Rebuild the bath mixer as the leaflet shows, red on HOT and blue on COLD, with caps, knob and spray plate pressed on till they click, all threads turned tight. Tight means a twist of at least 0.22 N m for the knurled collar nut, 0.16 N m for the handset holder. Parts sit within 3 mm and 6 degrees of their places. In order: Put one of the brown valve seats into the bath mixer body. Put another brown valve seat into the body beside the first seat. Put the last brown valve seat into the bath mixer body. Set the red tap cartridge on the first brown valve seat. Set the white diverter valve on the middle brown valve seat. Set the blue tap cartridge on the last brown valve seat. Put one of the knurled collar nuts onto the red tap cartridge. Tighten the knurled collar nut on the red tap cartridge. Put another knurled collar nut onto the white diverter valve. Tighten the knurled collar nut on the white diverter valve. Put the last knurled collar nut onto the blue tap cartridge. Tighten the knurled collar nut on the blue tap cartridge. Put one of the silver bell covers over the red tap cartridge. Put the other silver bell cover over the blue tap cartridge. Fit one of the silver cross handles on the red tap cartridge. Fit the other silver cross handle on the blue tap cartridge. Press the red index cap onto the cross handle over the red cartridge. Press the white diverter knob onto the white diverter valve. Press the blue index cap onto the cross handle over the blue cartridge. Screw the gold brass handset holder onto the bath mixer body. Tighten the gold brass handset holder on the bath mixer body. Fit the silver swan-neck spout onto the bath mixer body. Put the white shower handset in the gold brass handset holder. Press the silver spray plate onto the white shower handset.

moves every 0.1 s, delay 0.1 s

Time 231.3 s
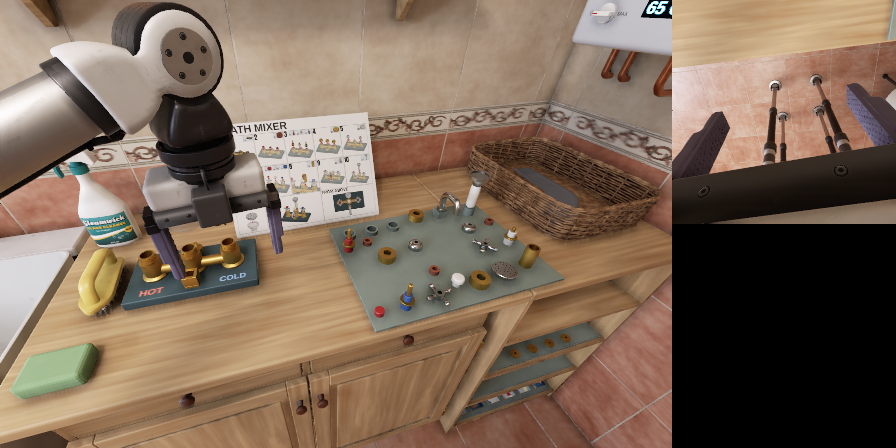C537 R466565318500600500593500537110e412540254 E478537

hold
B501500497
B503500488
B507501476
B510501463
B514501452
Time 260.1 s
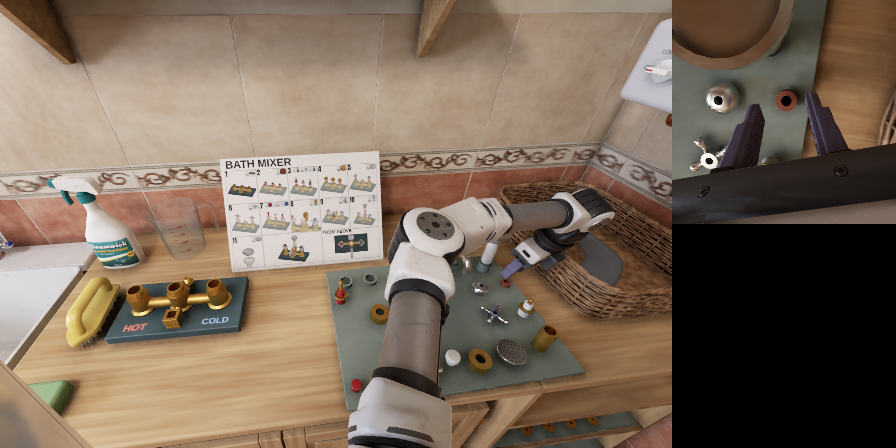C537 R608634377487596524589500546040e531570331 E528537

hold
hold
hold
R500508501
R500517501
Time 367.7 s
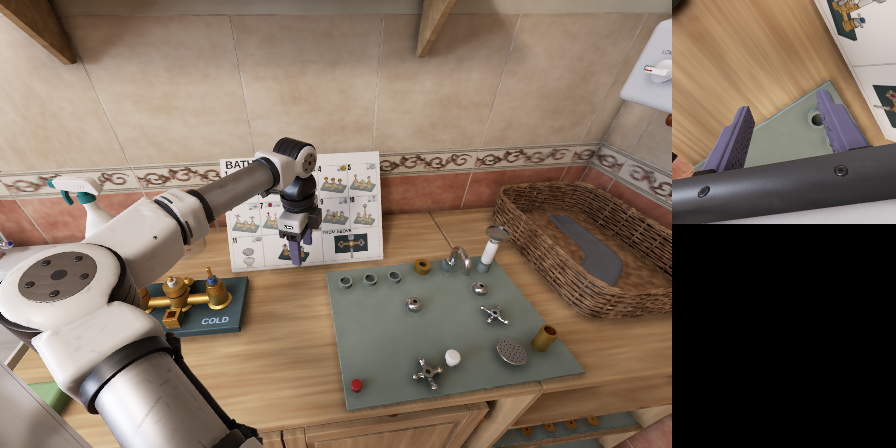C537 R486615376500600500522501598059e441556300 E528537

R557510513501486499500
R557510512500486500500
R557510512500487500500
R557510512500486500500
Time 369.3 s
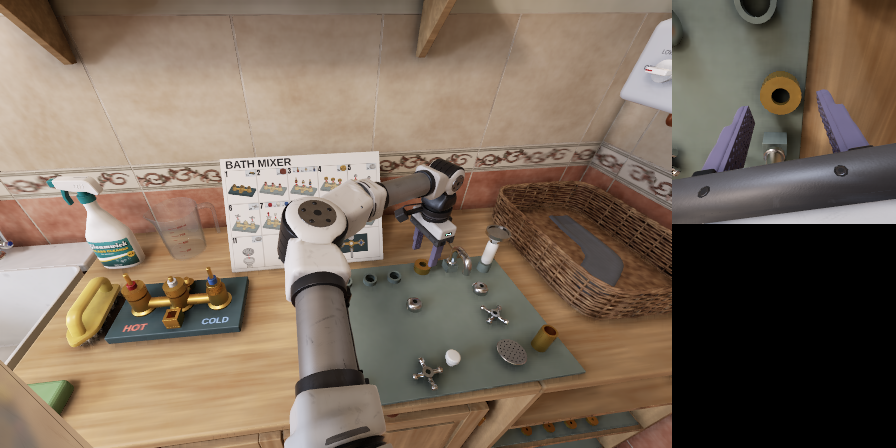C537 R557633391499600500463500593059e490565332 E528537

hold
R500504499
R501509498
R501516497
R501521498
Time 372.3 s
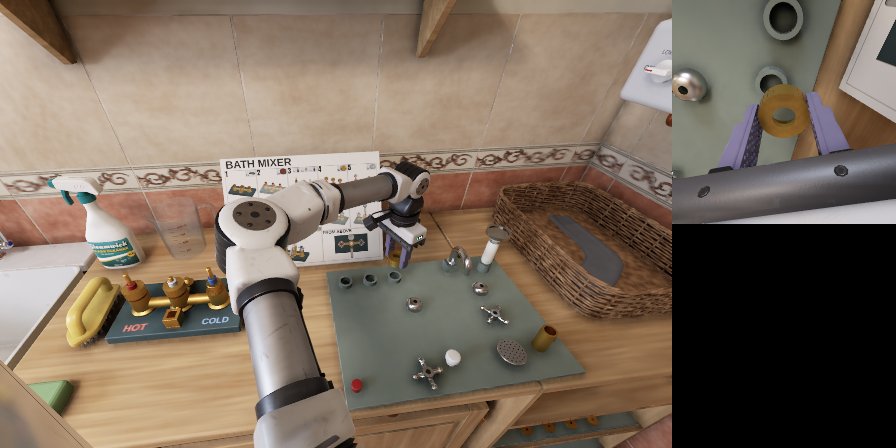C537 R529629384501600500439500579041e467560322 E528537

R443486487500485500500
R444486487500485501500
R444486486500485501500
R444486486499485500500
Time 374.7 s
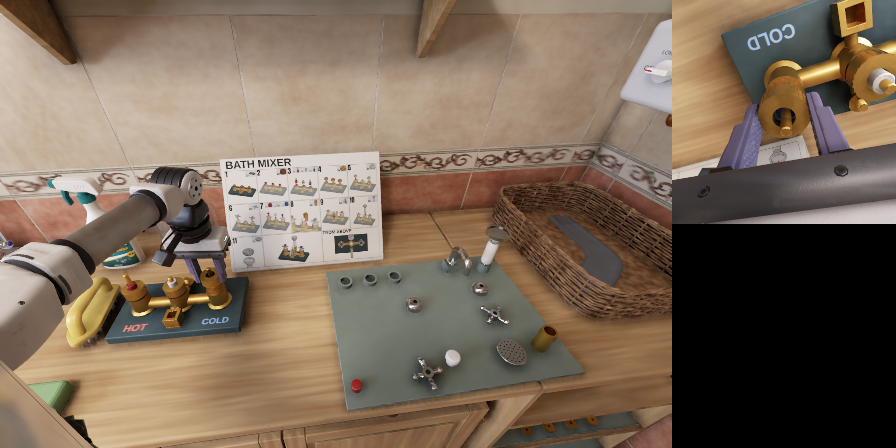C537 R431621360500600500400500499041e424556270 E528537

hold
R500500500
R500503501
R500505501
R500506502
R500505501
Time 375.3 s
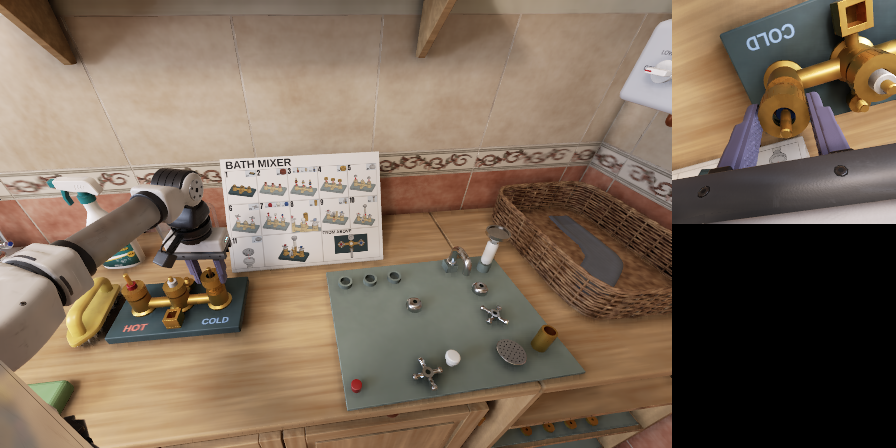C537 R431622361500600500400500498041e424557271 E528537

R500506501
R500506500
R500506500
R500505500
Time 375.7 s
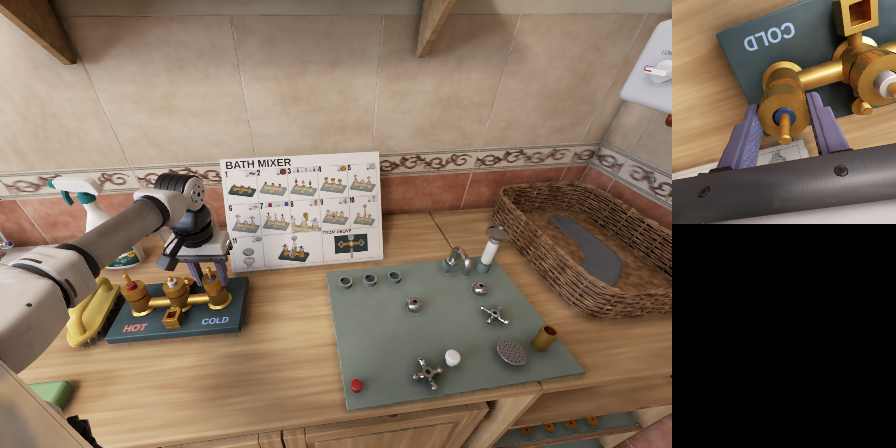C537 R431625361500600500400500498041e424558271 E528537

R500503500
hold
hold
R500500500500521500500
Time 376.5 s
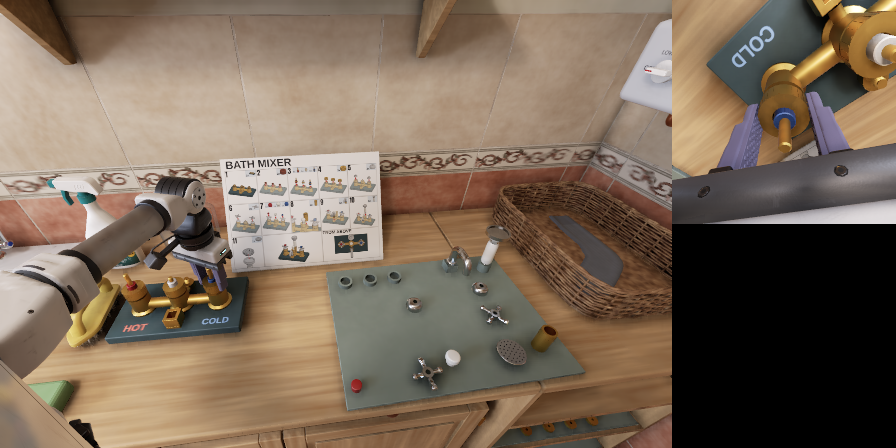C537 R431626361500600500414500552041e423562271 E528537

R501500500500556500500
R501500500500556500500
R501500500500556500500
R501500500500556500500
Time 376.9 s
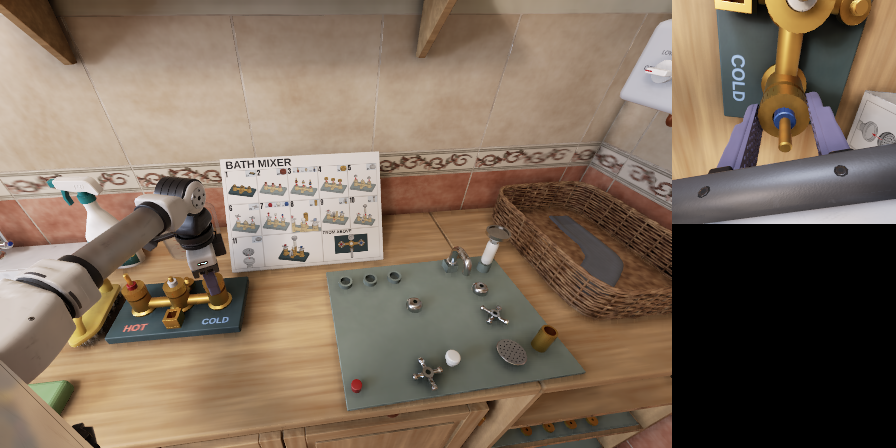C537 R431626361500600500475500597041e423564271 E528537

R501500500500556500500
R501500500500556500500
R501500500500556500500
R501500500500556500500
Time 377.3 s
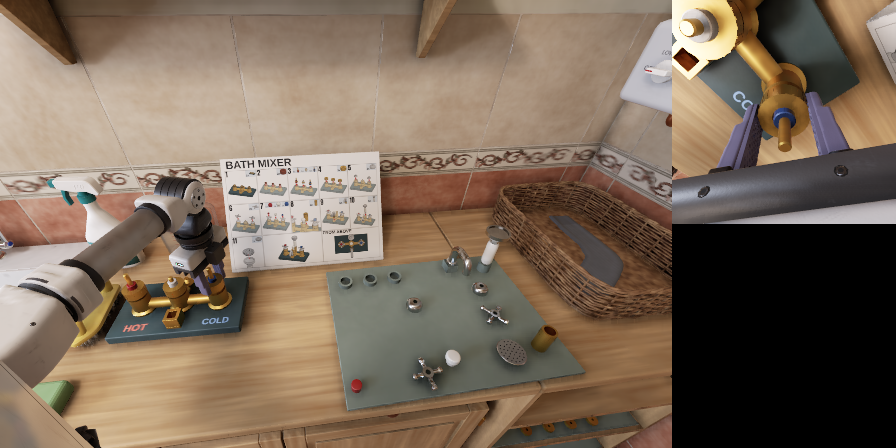C537 R431626361500600500558500582041e422567271 E528537

R501500500500556501500
R501500500500556501500
R501500500500552500510
R501500500499535500508
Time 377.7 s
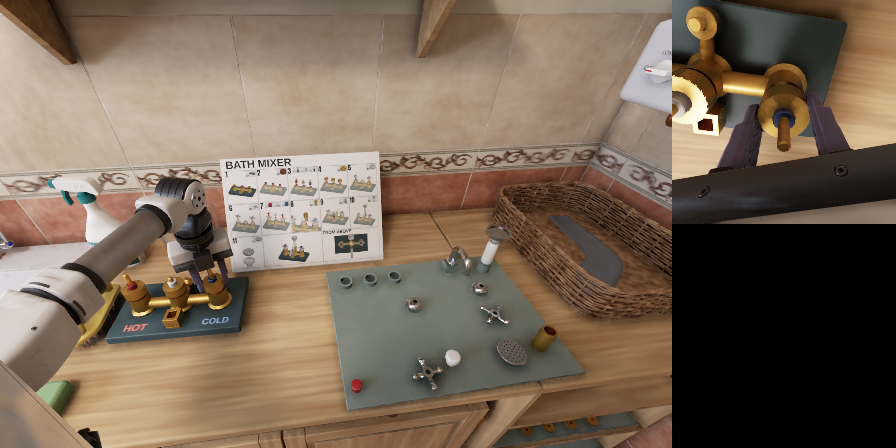C537 R431626361500600500596500528041e422569271 E528537

hold
hold
hold
hold
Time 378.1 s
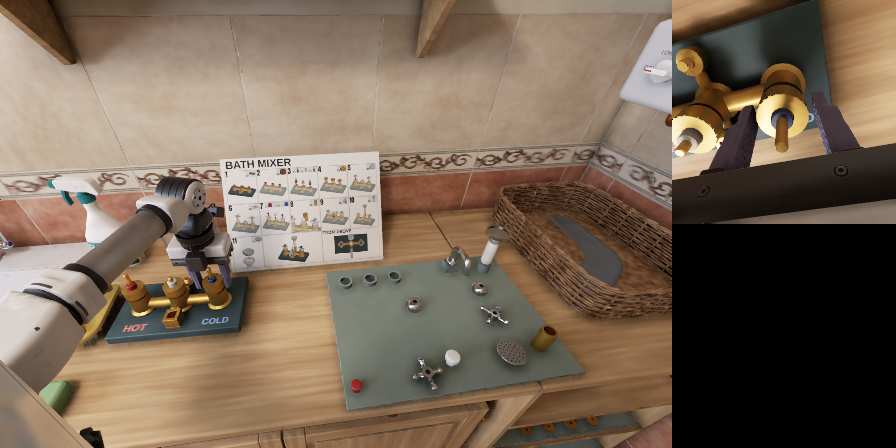C537 R431626361500600500600500507049e422569271 E528537

hold
hold
R499500500500477500500
R499500500500454500500
R500500500501441500500
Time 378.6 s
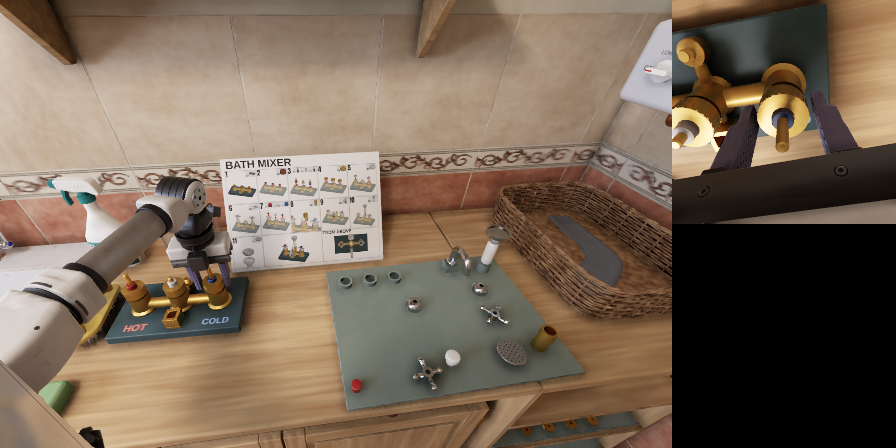C537 R431626361500600500589500545049e422568271 E528537

R500500500501441500500
R500500499500441500500
R500500500500440500500
R500500500500440500500
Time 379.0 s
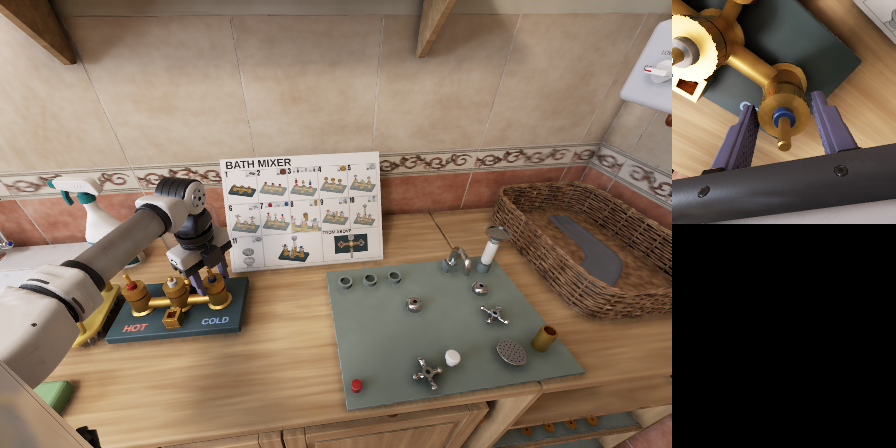C537 R431626361500600500528500596049e422566271 E528537

R500500500500440500500
R500500500500440500500
R500500500501440500500
R500500500501441500500
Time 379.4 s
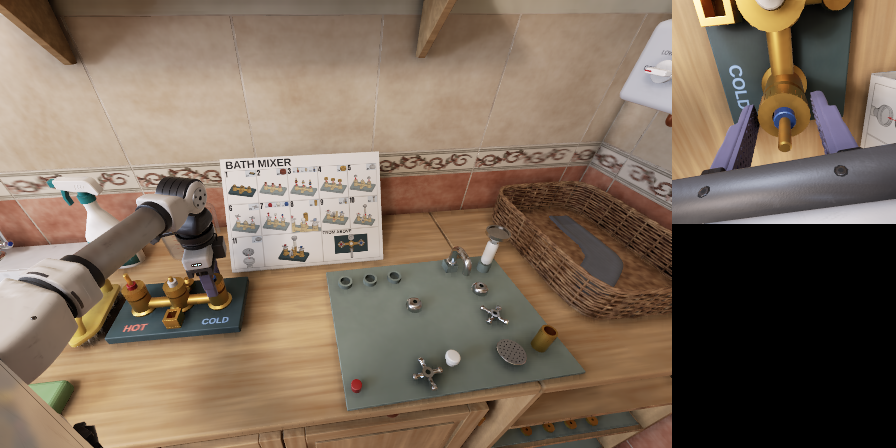C537 R431626361500600500457500590049e423563271 E528537

R500500500500441500500
R500500500500440500500
R500499500501440500500
R500500500501440500500
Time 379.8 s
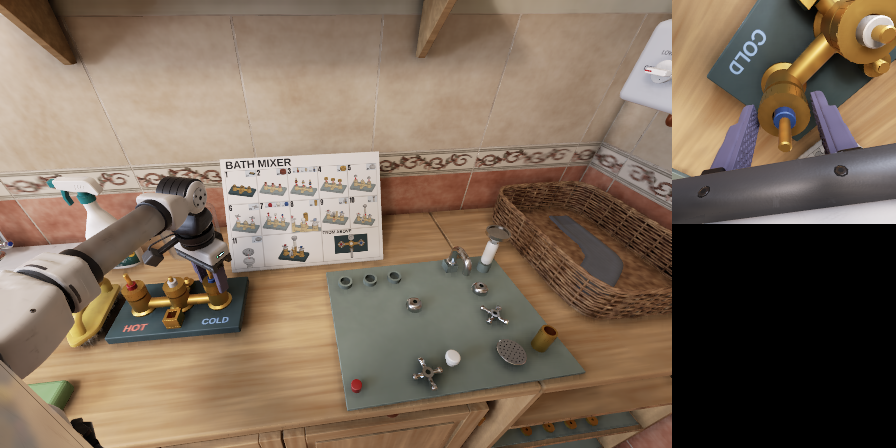C537 R431626361500600500405500530049e424560271 E528537

R500500500500441500500
R500500500500440499500
R500500500500440500500
R500499500501440500500
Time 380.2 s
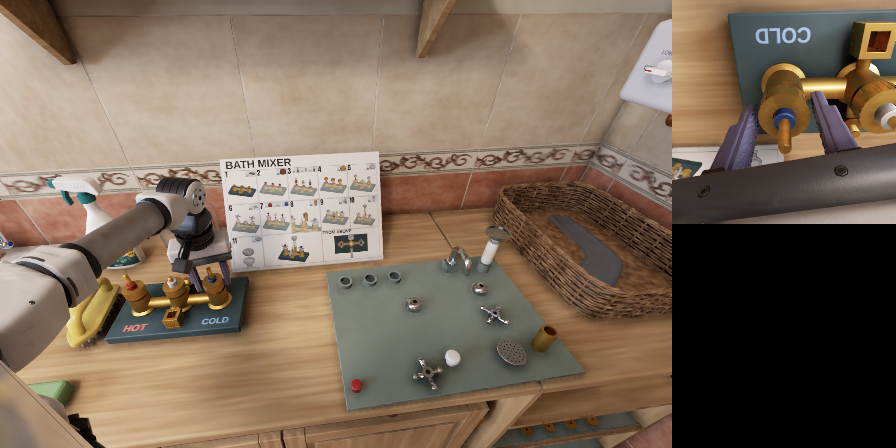C537 R431626361500600500419500442049e425556272 E528537

R500499500501441500500e502493501
R500500500500441500500
R500500500500440500500
R500500500500440500500
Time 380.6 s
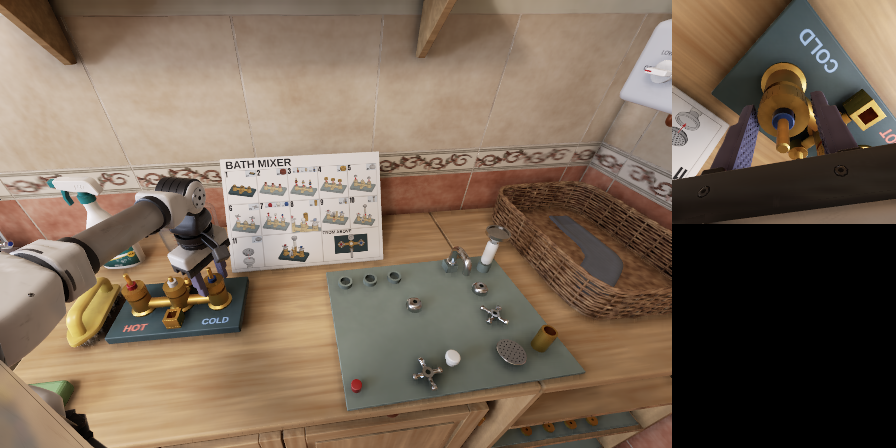C537 R431626361500600500477500403049e426552272 E528537

R500500500500440500500e502495500
R500500500500441500500e500501500
R500500500500440500500
R500500500500440500500
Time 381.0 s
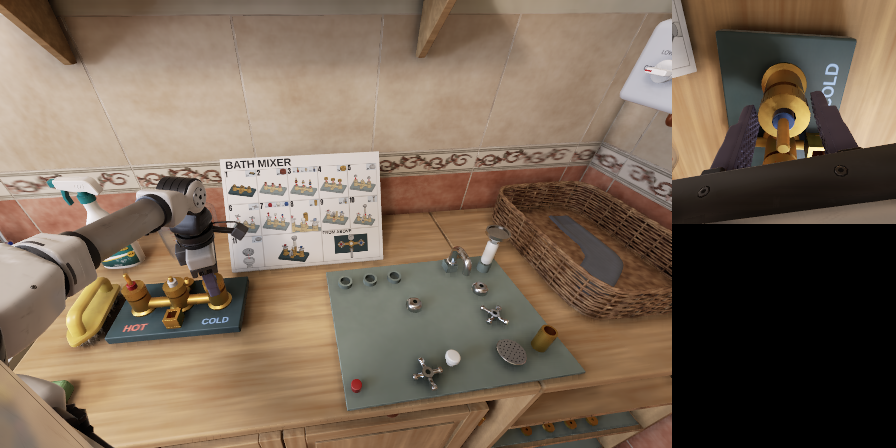C537 R431626361500600500564500423049e427551272 E528537

R500499500500444500460
R500500500500464500460
R500500500500489500460
R500500500500521500500
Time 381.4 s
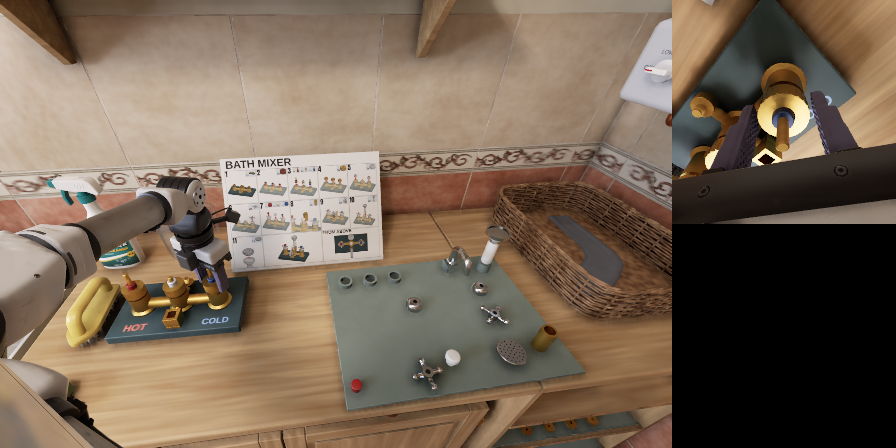C537 R431626361500600500588500453042e428547273 E528537

R500500500500544500500
R500500500500557500490
R500500500500560500490
R500500500500560500490e494515499
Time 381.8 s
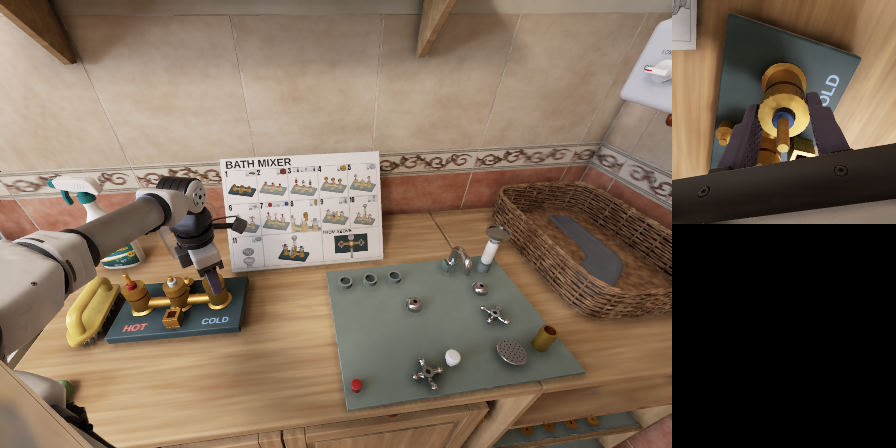C537 R431626361500600500541500409041e426551272 E528537

R500500500500560500500
R500500500500560500500
R500500500500560500500
R500500500500560500500
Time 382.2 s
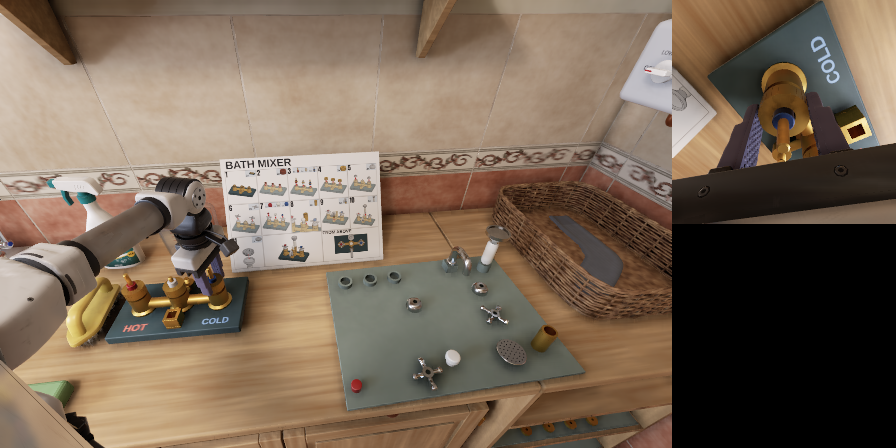C537 R431626361500600500451500413041e424556271 E528537

R500500500500560500500
R500500500500560500500
R500500500500560501500
R500500500500560501500
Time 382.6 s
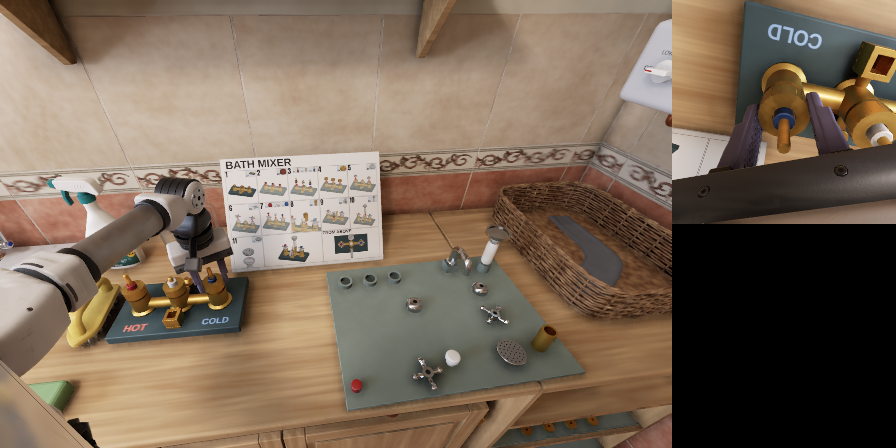C537 R431626361500600500406500467041e423560271 E528537

R500500500500560501500
R500500500500560501500
R500500500500560501500
R500500500500560501500
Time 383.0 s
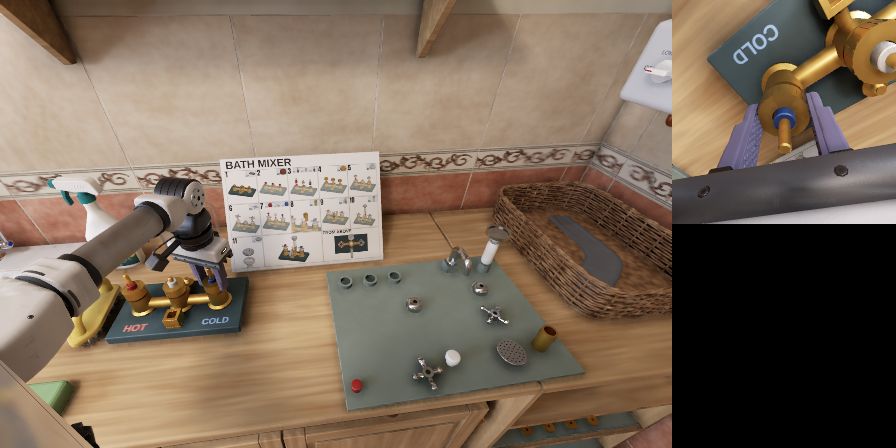C537 R431626361501600500417501556041e423563271 E528537

R500500500500560501500
R501500500500560501500
R501500500500560501500
R501500500500560500500
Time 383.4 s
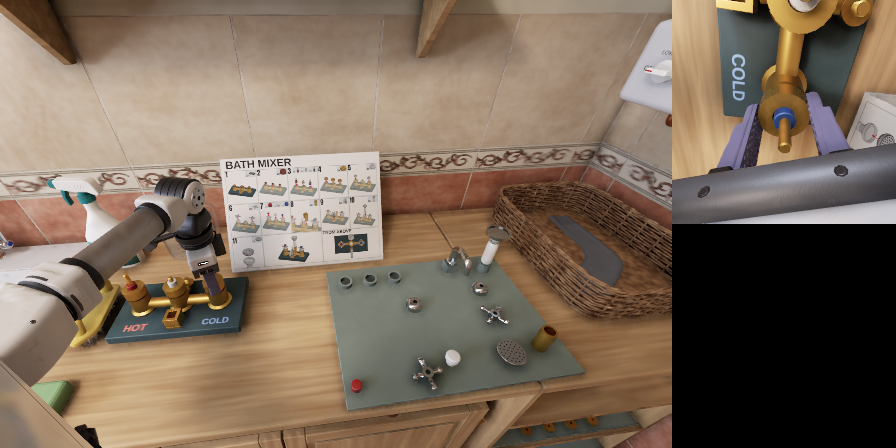C537 R431626361500600500485500599041e422566271 E528537

R501500500500560500500
R501500500500560500500
R501500500500560500500
R501500500500560500500
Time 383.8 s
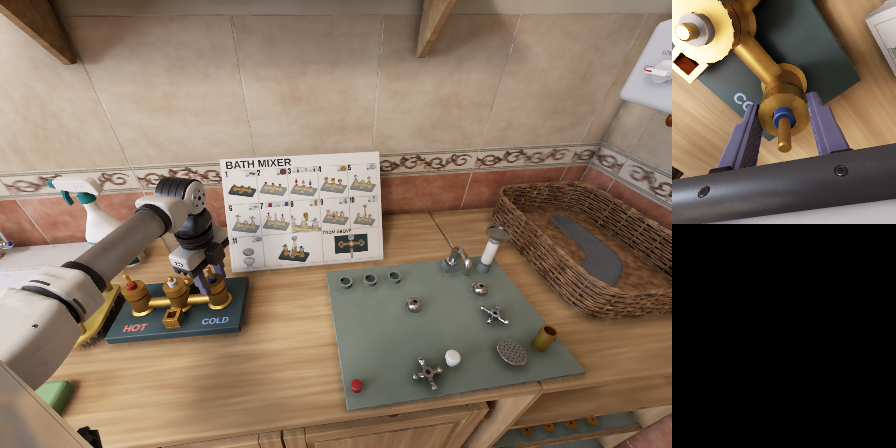C537 R431626361500600500554500584041e422568271 E528537

R501500500500560500500
R501500500500560500500
R501500500500557500510
R501499500500538500508
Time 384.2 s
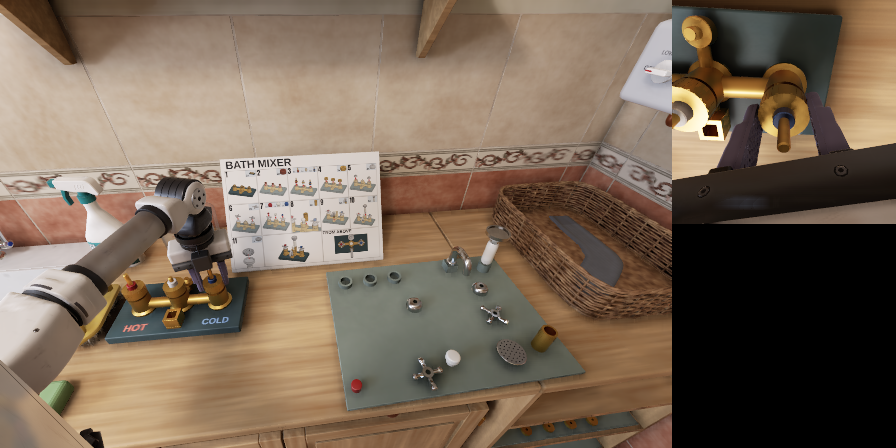C537 R431626361500600500598500519041e422570271 E528537

hold
R500500500
hold
hold
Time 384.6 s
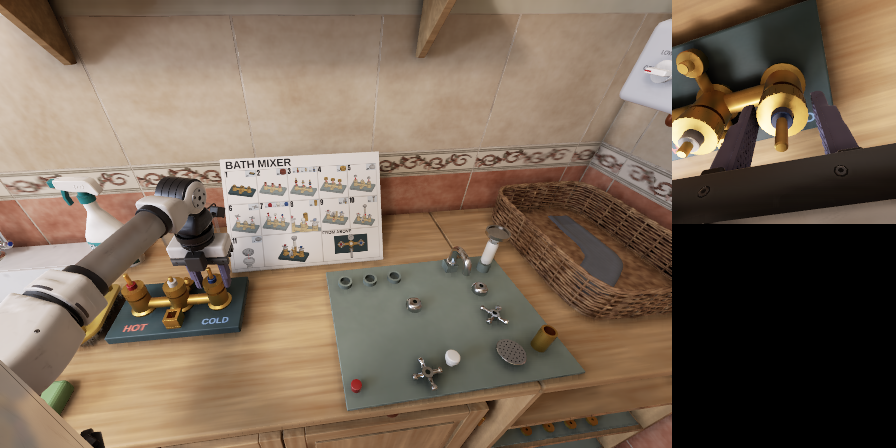C537 R431626361500600500600500505049e422570271 E528537

hold
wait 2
R500500500500477500500
R500500500500454500500e500500500
R500500500500441500500
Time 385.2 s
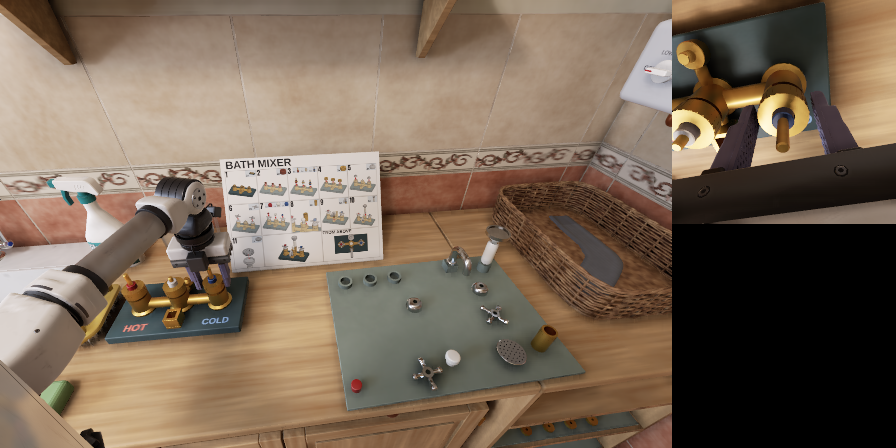C537 R431626361500600500590500543049e422570271 E528537

R500500500500441500500
R500500500500440500500
R500499500500440500500
R500500500500440500500
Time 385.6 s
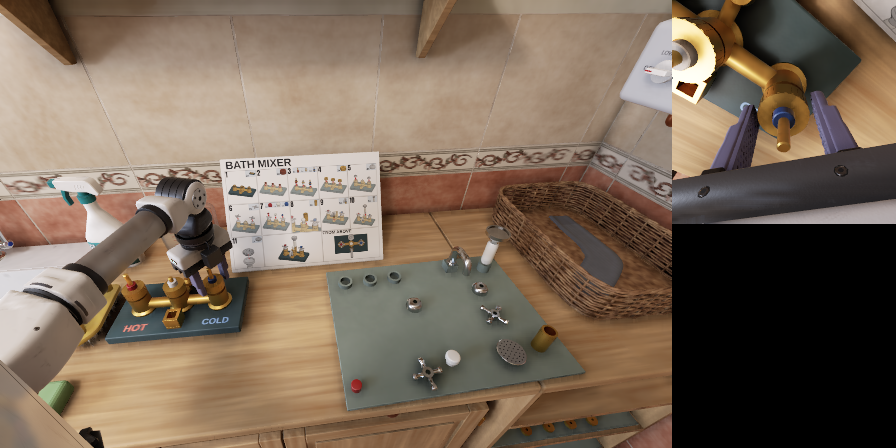C537 R431626361500600500540500592049e422568271 E528537

R500500500500440500500
R500500500501440500500
R500499500501440500500
R500500500500440500500
